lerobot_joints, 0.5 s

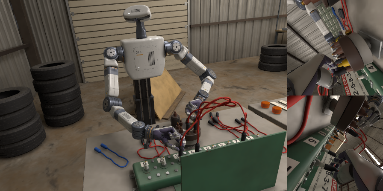R joints 34 10 -30 60 112 -32 -170, 732 -23 129, 96 26 -14, -24 96 10, 11, tips 13 33 123, 26 58 125, 5 59 125, -10 43 56, -22 42 51. L joints 13 46 -40 107 -17 3 -19, 573 145 159, 99 -9 -14, 8 99 -11, 11, tips 14 -32 124, 23 -58 126, 6 -59 125, -10 -43 56, -22 -42 51. Torso joints 820. Base. Camera 1391 -294 674, -91 18 -37, 23 97 -9
{"right_j1.pos": 34.4, "right_j2.pos": 10.4, "right_j3.pos": -30.4, "right_j4.pos": 60.2, "right_j5.pos": 112.5, "right_j6.pos": -31.8, "right_j7.pos": -170.0, "right_grip.pos": 11, "right_thumb_x.pos": 13.4, "right_thumb_y.pos": 32.5, "right_thumb_z.pos": 123.5, "right_index_x.pos": 26.1, "right_index_y.pos": 57.5, "right_index_z.pos": 125.0, "right_middle_x.pos": 5.4, "right_middle_y.pos": 59.2, "right_middle_z.pos": 124.9, "right_ring_x.pos": -10.5, "right_ring_y.pos": 42.6, "right_ring_z.pos": 56.0, "right_little_x.pos": -21.9, "right_little_y.pos": 41.6, "right_little_z.pos": 51.0, "left_j1.pos": 13.1, "left_j2.pos": 46.0, "left_j3.pos": -40.1, "left_j4.pos": 107.0, "left_j5.pos": -17.5, "left_j6.pos": 2.6, "left_j7.pos": -19.3, "left_grip.pos": 12, "left_thumb_x.pos": 14.1, "left_thumb_y.pos": -32.3, "left_thumb_z.pos": 123.9, "left_index_x.pos": 23.1, "left_index_y.pos": -58.5, "left_index_z.pos": 125.5, "left_middle_x.pos": 5.7, "left_middle_y.pos": -58.5, "left_middle_z.pos": 124.8, "left_ring_x.pos": -10.0, "left_ring_y.pos": -43.2, "left_ring_z.pos": 56.4, "left_little_x.pos": -21.8, "left_little_y.pos": -41.7, "left_little_z.pos": 50.9, "t1.pos": 819.9, "forward.pos": 0.0, "left.pos": 0.0, "turn_left.pos": 0.0}

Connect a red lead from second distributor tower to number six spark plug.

{"right_j1.pos": 35.6, "right_j2.pos": 7.9, "right_j3.pos": -28.0, "right_j4.pos": 52.8, "right_j5.pos": 113.4, "right_j6.pos": -34.4, "right_j7.pos": -174.8, "right_grip.pos": 0, "right_thumb_x.pos": 20.8, "right_thumb_y.pos": 75.1, "right_thumb_z.pos": 100.2, "right_index_x.pos": 18.9, "right_index_y.pos": 35.3, "right_index_z.pos": 114.2, "right_middle_x.pos": 5.0, "right_middle_y.pos": 36.9, "right_middle_z.pos": 113.3, "right_ring_x.pos": -10.7, "right_ring_y.pos": 43.0, "right_ring_z.pos": 55.7, "right_little_x.pos": -21.3, "right_little_y.pos": 41.1, "right_little_z.pos": 51.6, "left_j1.pos": 13.6, "left_j2.pos": 44.5, "left_j3.pos": -40.6, "left_j4.pos": 103.0, "left_j5.pos": -17.6, "left_j6.pos": 3.9, "left_j7.pos": -19.5, "left_grip.pos": 0, "left_thumb_x.pos": 22.3, "left_thumb_y.pos": -76.4, "left_thumb_z.pos": 99.1, "left_index_x.pos": 19.2, "left_index_y.pos": -34.0, "left_index_z.pos": 113.7, "left_middle_x.pos": 4.7, "left_middle_y.pos": -36.5, "left_middle_z.pos": 111.9, "left_ring_x.pos": -10.0, "left_ring_y.pos": -43.2, "left_ring_z.pos": 55.4, "left_little_x.pos": -21.4, "left_little_y.pos": -41.7, "left_little_z.pos": 50.8, "t1.pos": 818.6, "forward.pos": 0.0, "left.pos": -0.1, "turn_left.pos": 0.0}
